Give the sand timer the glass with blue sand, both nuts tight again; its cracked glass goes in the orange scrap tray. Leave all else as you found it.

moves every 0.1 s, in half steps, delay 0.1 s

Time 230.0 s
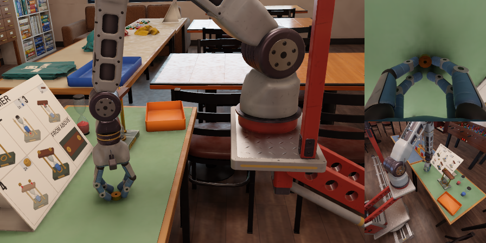C523 R451634456500600500404500473022t519481647i518519647m482510645r482486644e477480462

Ri502493498
Rt500504499i501495499
Rt500501500i500498500
R500500500t500499500i500501500
Rm500501500r500499500
Rt500499500i500501500m500502500r500498500
Rt500499500i500501500
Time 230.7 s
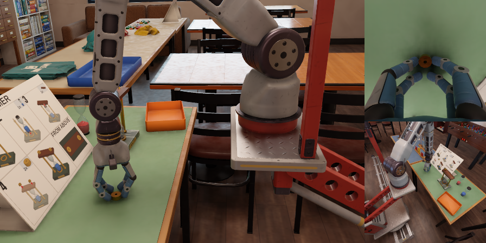C523 R451634456500600500404500473025t519480647i518521647m482511645r482486644e477480462

Rt500497500i500503500m500503500r500497500
Rt500499500i500501500m500501500r500499500
Rt500497500i500503500m500506501r500496501
Rt500499500i500501500m500509502r500495502
Rr500494502
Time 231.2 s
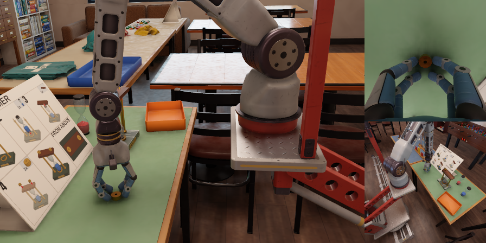C523 R451634456500600500404500473030t519477647i518523647m482515645r482482645e477480462

Rm500506501
hold
R500496500t500499500m500503500r500498500
R500480500t500497500i500502500m500504500r500496500
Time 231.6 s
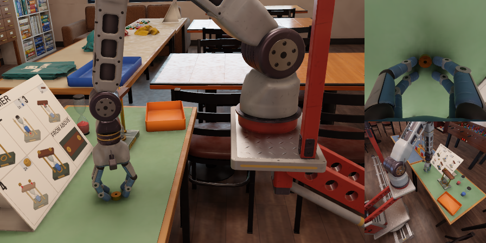C523 R451634456500600500404500473031t519477647i518524647m482522646r482477647e477480462

R499456502500504500500r500497500
R497430512500526500500
R496414524500552500500
R493410539498584499500
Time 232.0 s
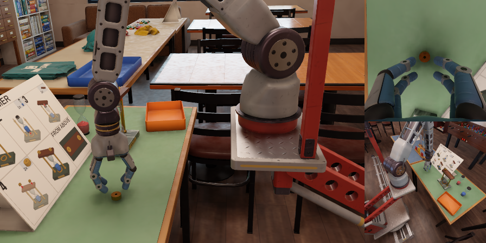C523 R451623458499600500401499485036t519474647i518525647m482526647r482474647e485470466

R489412551499606497500t500503500i500497500m500498500r500502500
R487416564501616498500t500506500i500494500m500495500r500505500
R487420571501618498500
R486424577500620500500t500502499i500498499m500499500r500501500
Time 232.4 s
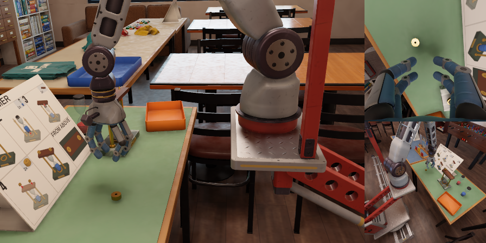C523 R449605469500600500417500556028t519478647i518522647m482523647r482477647e497460475

R483426581500620500500t500505498i500493497m500494498r500506498
R484430584501618498500t500501500i500499500m500498500r500502500
R483434585501618498500
R484440586501618498500i500503501r500499501
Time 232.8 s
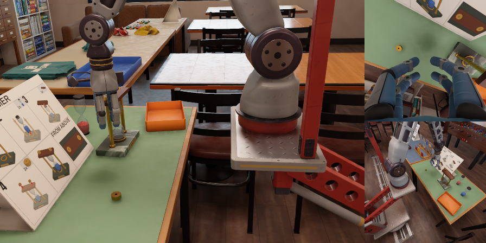C523 R446590486500600499488501599021t519481646i518518646m482519646r482481646e507454484

R483444585503618499500
R482452582503618499500i500501500
R484458576500618500500
R486468570500620500500
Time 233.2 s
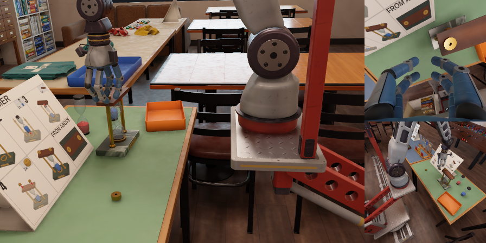C523 R442579503500600500566500575024t519480647i518520646m482520646r482480647e511452490

R487478564501616498500
R489494551501602498500
R493508539501582498500
R496508519502550501500
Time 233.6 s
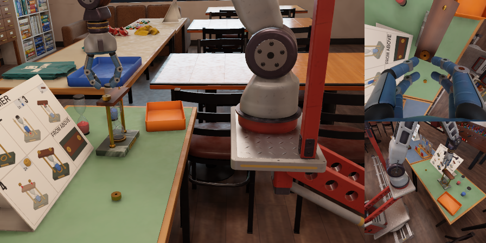C523 R440576515500600499600500507024t519480647i518520646m482520646r482480647e509453495

R498504506
R500500500
hold
R500502500
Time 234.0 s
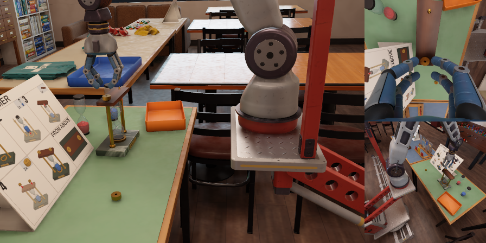C523 R439576517500600500600500492024t519480647i518520646m482520646r482480647e509454495

R498518499
R498536499t500502500i500499500m500499500r500502500
R498542499t500505500i500495500m500495500r500505500
R500534500t500505500
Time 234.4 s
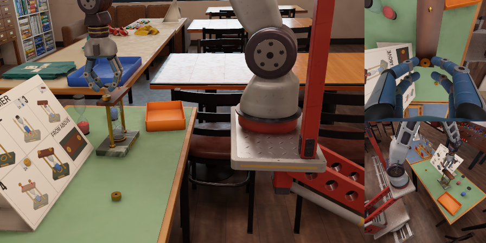C523 R439581517500600500600500493023t519481647i518520646m482520646r482481647e506456496

R500526500t500505500i500495500m500495500r500505500
R500520500t500505500i500495500m500495500r500505500
R500510500500500500500t500505500i500495500m500495500r500505500
Rt500505500i500495500m500495500r500505500
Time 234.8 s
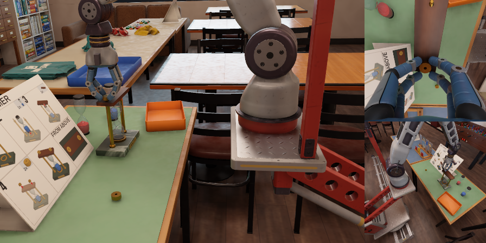C523 R439586517500600500600500493010t519488647i518514647m482514647r482487647e503457497

Rt500505500i500495500m500495500r500505500
Rt500506500i500495500m500495500r500505500
Rt500500499i500495500m500495500r500505500
Rt500502499i500498499m500498499r500502499
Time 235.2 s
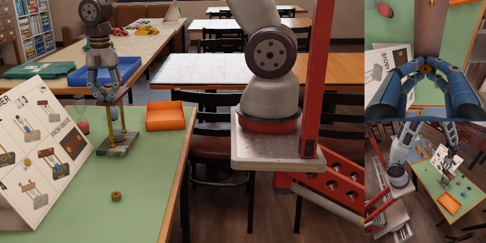C523 R439586517500600500600500493000t519493647i518509647m482509647r482492647e503457497

R500500500500492500500t500506498i500493497m500492497r500508497
R500500500500450500500t500510497i500490495m500489495r500511495
R500500500500404500500
R500500500500380500500
